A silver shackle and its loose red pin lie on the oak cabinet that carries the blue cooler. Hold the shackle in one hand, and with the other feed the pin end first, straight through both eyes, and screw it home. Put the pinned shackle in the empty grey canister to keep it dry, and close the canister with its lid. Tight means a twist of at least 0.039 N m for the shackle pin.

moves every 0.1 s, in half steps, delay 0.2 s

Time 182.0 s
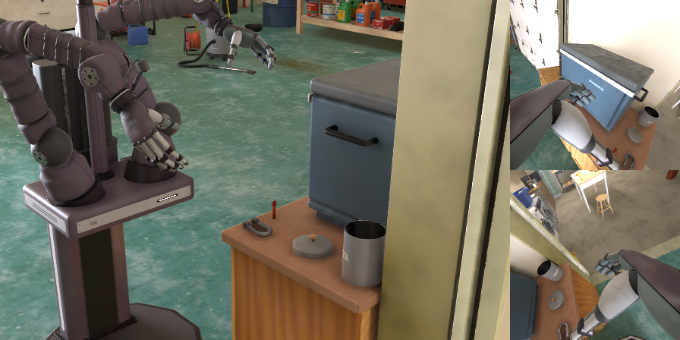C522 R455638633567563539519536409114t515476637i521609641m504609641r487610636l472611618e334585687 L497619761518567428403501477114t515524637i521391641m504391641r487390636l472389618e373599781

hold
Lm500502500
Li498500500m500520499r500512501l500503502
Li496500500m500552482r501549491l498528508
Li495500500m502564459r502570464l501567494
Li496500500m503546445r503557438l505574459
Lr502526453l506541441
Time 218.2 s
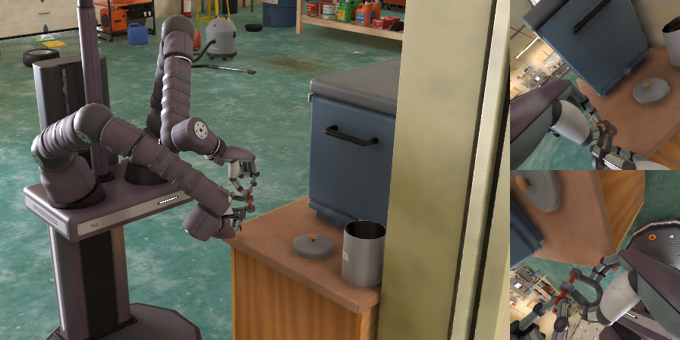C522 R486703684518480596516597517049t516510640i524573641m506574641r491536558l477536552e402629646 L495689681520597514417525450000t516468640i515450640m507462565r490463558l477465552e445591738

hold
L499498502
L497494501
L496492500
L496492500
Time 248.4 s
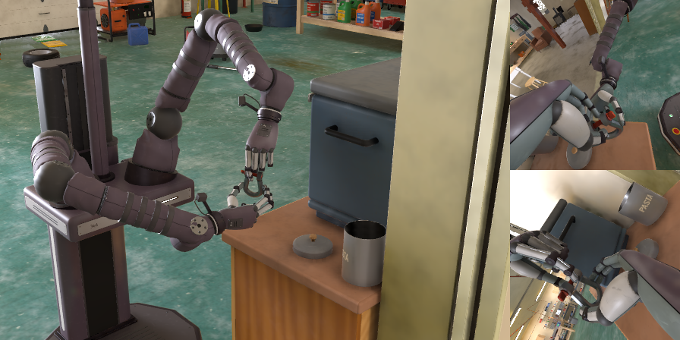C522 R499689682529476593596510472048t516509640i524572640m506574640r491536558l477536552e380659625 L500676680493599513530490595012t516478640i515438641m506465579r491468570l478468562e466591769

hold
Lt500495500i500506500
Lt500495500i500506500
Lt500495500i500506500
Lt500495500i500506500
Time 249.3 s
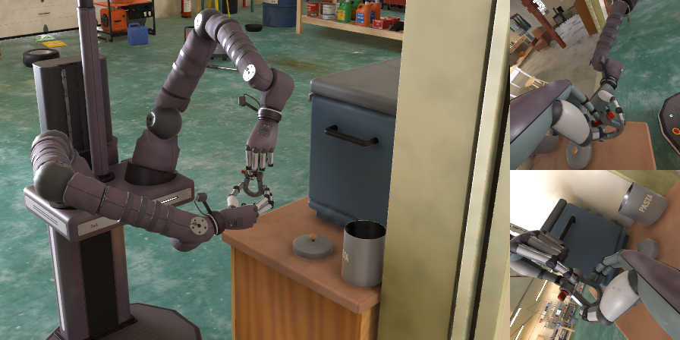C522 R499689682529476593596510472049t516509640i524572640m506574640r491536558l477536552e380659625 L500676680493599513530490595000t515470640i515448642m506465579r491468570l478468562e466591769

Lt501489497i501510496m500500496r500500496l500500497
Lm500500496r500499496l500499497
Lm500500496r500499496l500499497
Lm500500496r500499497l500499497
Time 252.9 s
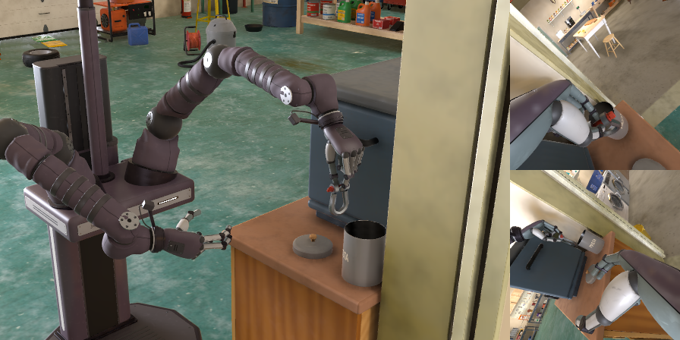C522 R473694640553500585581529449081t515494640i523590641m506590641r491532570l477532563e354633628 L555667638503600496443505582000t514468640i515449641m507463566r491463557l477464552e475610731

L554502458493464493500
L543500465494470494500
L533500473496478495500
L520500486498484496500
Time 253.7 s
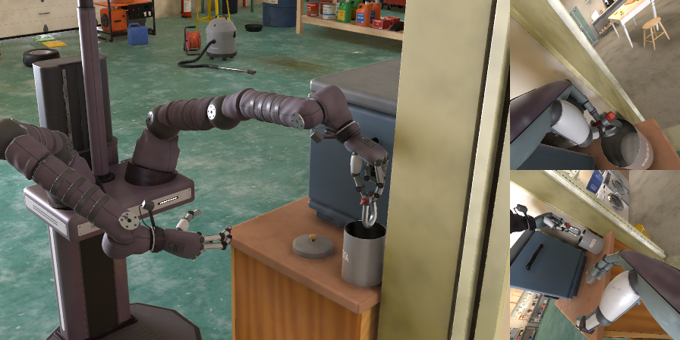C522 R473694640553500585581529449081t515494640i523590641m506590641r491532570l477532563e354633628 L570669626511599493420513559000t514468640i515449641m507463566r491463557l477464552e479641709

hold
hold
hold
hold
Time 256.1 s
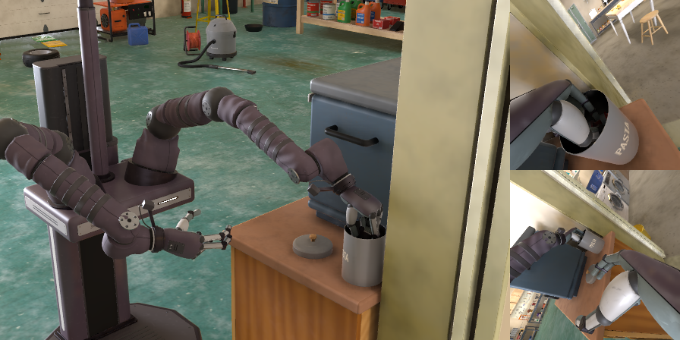C522 R473694640553500585581528449081t515494640i523590641m506590641r491532570l477532563e354633628 L570704627511599492421514559000t514468639i515449641m507463566r491463557l477464552e475636709

L499498502t501493498i501508497
Lt500498499i500503499
Lt500501500i500499500
Lt500503500i500497500
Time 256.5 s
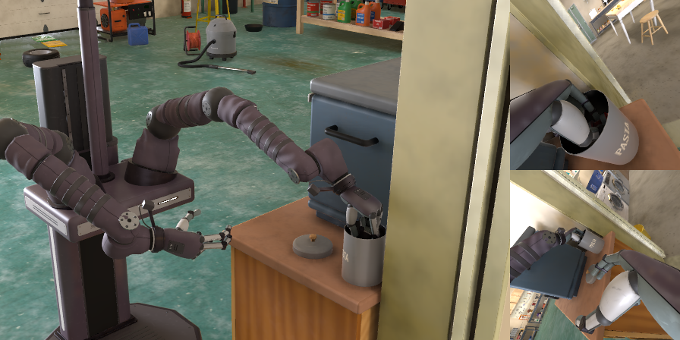C522 R473694640553500585581528449081t515494640i523590641m506590641r491532570l477532563e354633628 L570703627511599492421514559000t514468640i515449641m507463566r491463557l477464552e475636709

Lt500503500i500496500
Lt500503500
hold
hold
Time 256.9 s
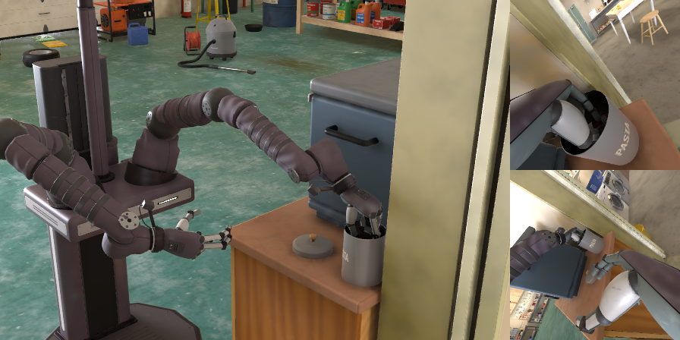C522 R473694640553500585581528449081t515494640i523590641m506590641r491532570l477532563e354633628 L570703627511599492421514559003t514472640i515445641m507463566r491463557l477464552e476636709

hold
L498498503
L498494503t501501500
L498488503
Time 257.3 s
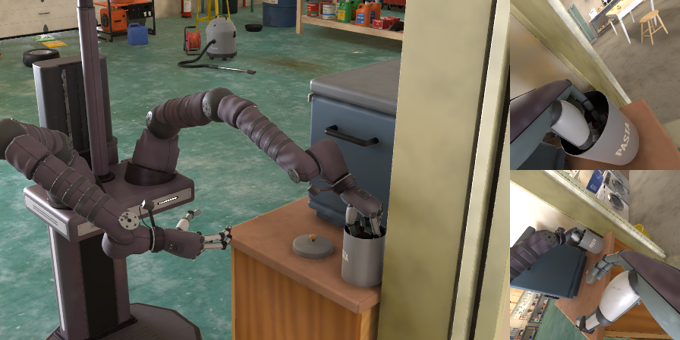C522 R473694640553500585581528449081t515494640i523590641m506590641r491532570l477532563e354633628 L570703627511599492421513559004t514473640i515444641m507463566r491463557l477464552e476636709

L499478502
L499456502t500499500i500499500m500501502r500501502l500501502
L498434503i500500499m500501507r500502506l501502505
L495406509m500501507r500502506l500502505
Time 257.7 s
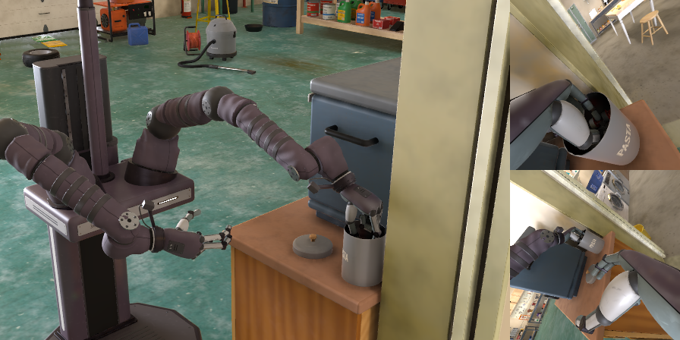C522 R473694640553500585581528449081t515494640i523590641m506590641r491532570l477532563e354633628 L570701627511599492421514559005t515473640i515444641m507463566r491463557l477464552e475635709

L488394516501498498500m500503506r500502507l500501506
L467410534511496493500m500501506r500502506l500502505
L447438556526494485500m500500506r500502505l501502504
L428464575536492480500r500501503
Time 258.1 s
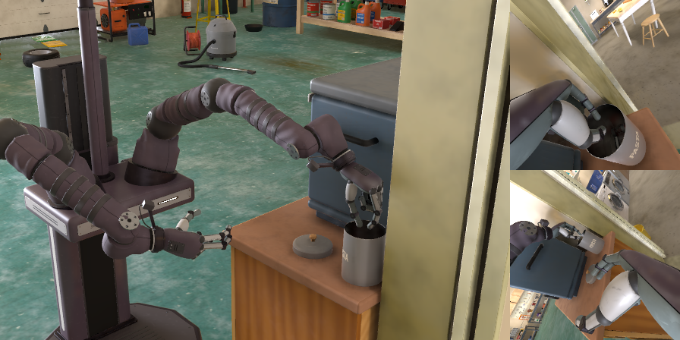C522 R473694640553500585581528449081t515494640i523590641m506590641r491532570l477532563e354633628 L569685628512599493420514559003t515472640i515443641m507466574r491467565l477467559e474630711

L421478587538490476500r500500502l500500501
L419490594540490477500m500499502l500500501
L423502591540490477500
L432536580540490477500
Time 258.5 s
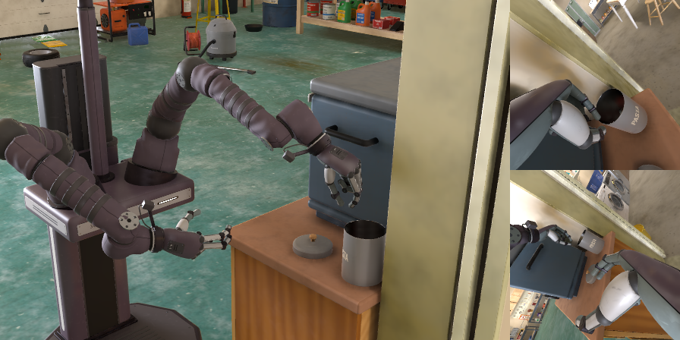C522 R473694640553500585581528449081t515494640i523590641m506590641r491532570l477532563e354633628 L556679641523596513419512558003t515472640i515443640m507466579r491468570l478468562e458615712

L443570566537492478500
L455594550534492479500
L467598538529494483500
L475590529524494484500
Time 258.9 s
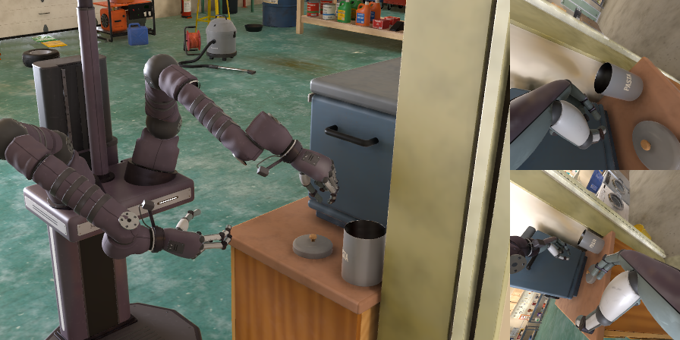C522 R473694640553500585581528449081t515494640i523590641m506590641r491532570l477532563e354633628 L545686656534587536418509556003t515472640i515443640m507465580r491468570l478468563e436612708

L480580525519496488500
L483564520515496491500
L487548518511496493500
L491528511508498495500
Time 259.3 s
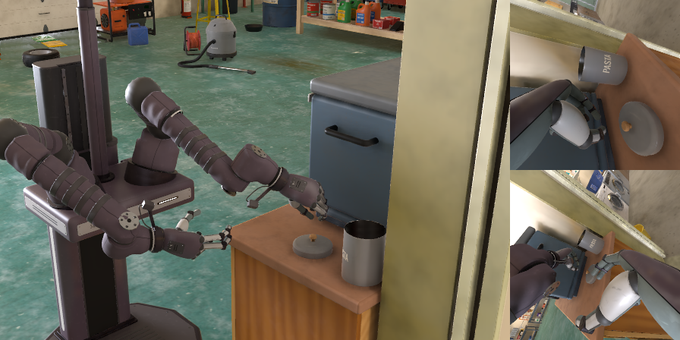C522 R473694640553500585581528449081t515494640i523590641m506590641r491532570l477532563e354633628 L541702661540577549417509554003t515472640i515443640m507465580r491468570l478468563e425626697

hold
L500502504
hold
hold
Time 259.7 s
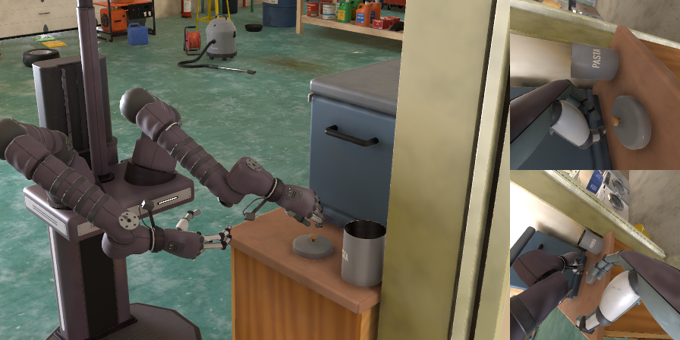C522 R473694640553500585581528449081t515494640i523590641m506590641r491532570l477532563e354633628 L539706663542574553416509554003t515472640i515443640m507465580r491468570l478468563e421632694

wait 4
L502508504t500510500i500490500
L503516502
L503522502
L502522501
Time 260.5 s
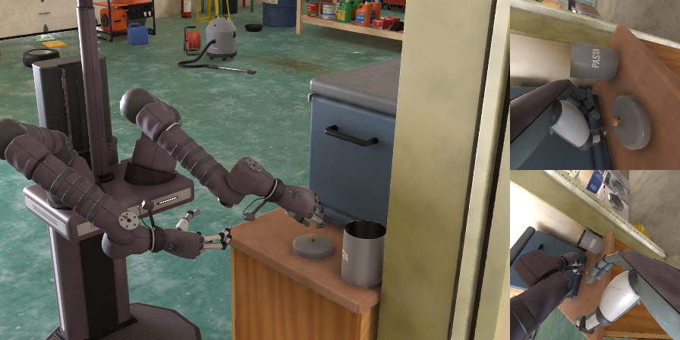C522 R473694640553500585581528449081t515494640i523590641m506590641r491532570l477532563e354633628 L540707663542574553416509554011t515478640i515438640m507465580r491468570l478468563e421633694

L501522503
L501524503
L501524503
L501520503
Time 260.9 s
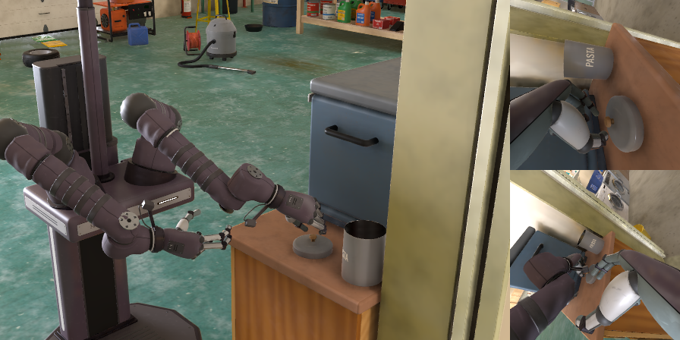C522 R473694640553500585581528449081t515494640i523590641m506590641r491532570l477532563e354633628 L540712663542574553416509554018t515482640i515434641m507465580r491468570l478468563e421636693

L501514503
hold
hold
hold
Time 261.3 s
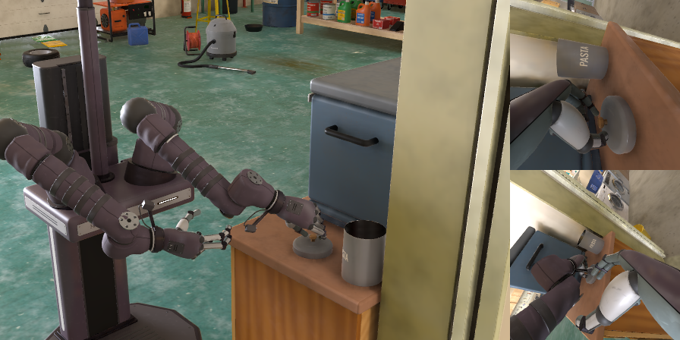C522 R473694640553500585581528449081t515494640i523590641m506590641r491532570l477532563e354633628 L540715663542574553416509554018t515482640i515434641m507465580r491468570l478468563e421638691

Lt500494500i500505500
hold
Lt500495500i500505500
Lt500496500i500505500
Lt500496500i500505500
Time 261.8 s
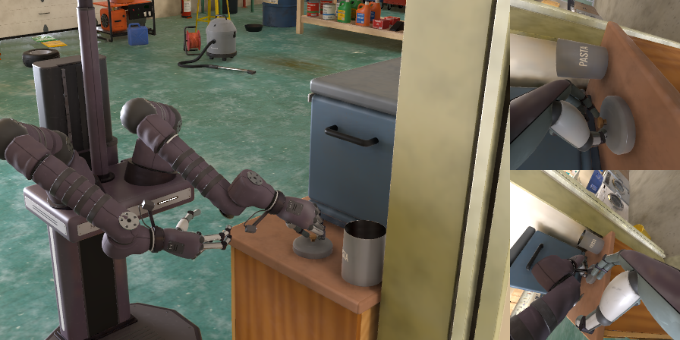C522 R473694640553500585581528449081t515494640i523590641m506590641r491532570l477532563e354633628 L540715663542574553416509554011t515477640i515438641m507465580r491468570l478468563e421639691

Lt500496500i500505500
Lt500499500i500502500
Lt501496499i501505498m500500498r500500499l500500499
Lt501493498i502509496m500500496r500500496l500500497
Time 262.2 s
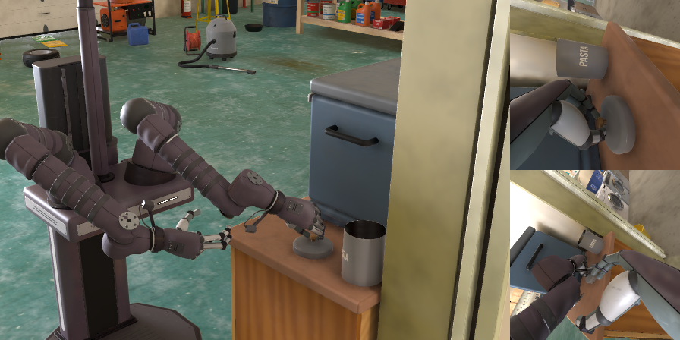C522 R473694640553500585581528449081t515494640i523590641m506590641r491532570l477532563e354633628 L540715663542574553416509554006t515474640i515441641m507465580r491468570l478468563e421639691

Lt501492498m500500496
Lt501491498i501509497m500500496r500500496l500500497
Lm500500496r500499496l500499497
Lm500500496l500499497
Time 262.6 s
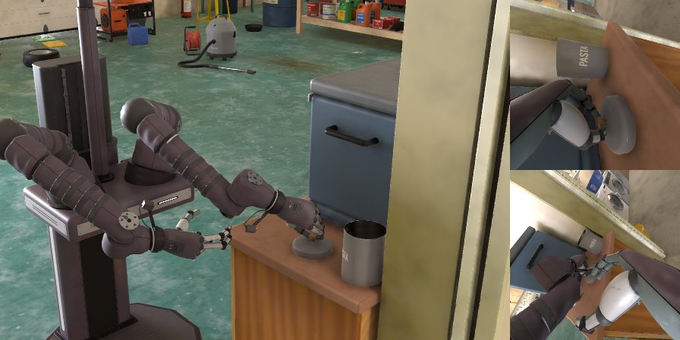C522 R473694640553500585581528449081t515494640i523590641m506590641r491532570l477532563e354633628 L540715663542574553416509554005t515474639i516443640m507465576r491468566l478468560e421639691

Lt501491498m500500496r500499497l500499497
Lm500500496r500499497l500499497
Lm500500496r500499497l500499497
L501494503m500499497r500499497
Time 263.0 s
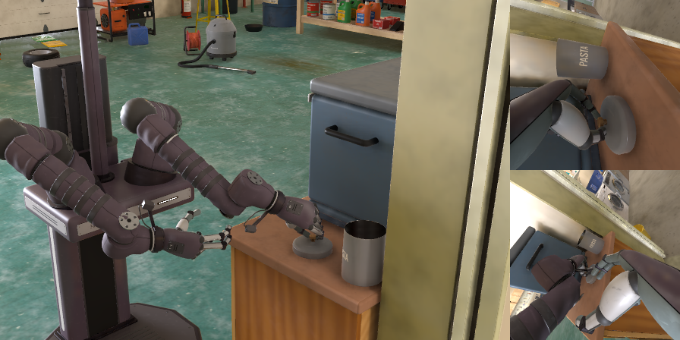C522 R473694640553500585581528449081t515494640i523590641m506590641r491532570l477532563e354633628 L540715663542574553416509554005t515474639i515443640m507465571r491466562l478467556e421639691

L501472503m500499498r500499498l499499498
L501444503500502500500
L498416503500508500500m500499498r500498499l499498499
L497400505500516500500
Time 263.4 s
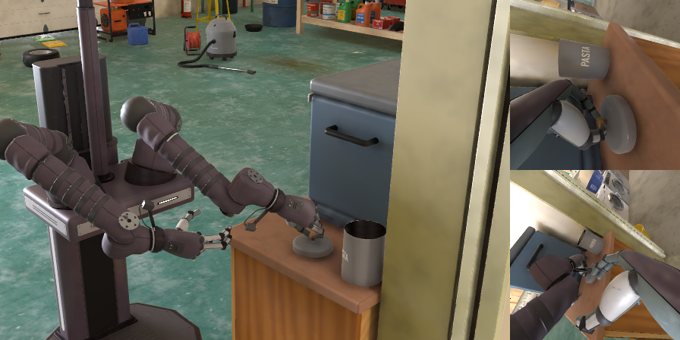C522 R473694640553500585581528449081t515494640i523590641m506590641r491532570l477532563e354633628 L540713663542574553416509554005t515474639i515443640m507464567r491465558l477466553e422638692

L497392505500522500500
L499392506500522500500
L501392503500522500500
L505398496500524500500
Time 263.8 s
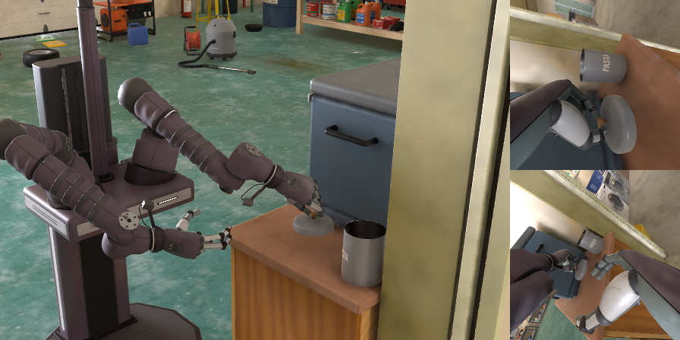C522 R473694640553500585581528449081t515494640i523590641m506590641r491532570l477532563e354633628 L540695663547574549422509562006t515474639i515443640m507463565r491463558l477464552e420626697

L522416476500526500500
L541442452500528500500
L557470434500526500500
L564486427500526500500
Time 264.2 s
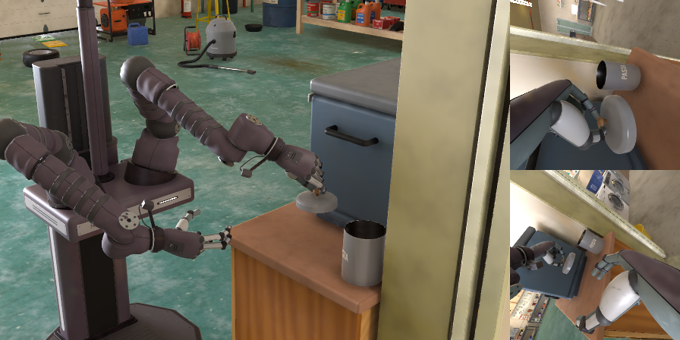C522 R473694640553500585581528449081t515494640i523590641m506590641r491532570l477532563e354633628 L542679660553574541432508573006t515474639i515443640m507463565r491463558l477464552e421613706

L564494422497524501500
L564498422497526501500
L563498424498524499500
L560500429498524499500
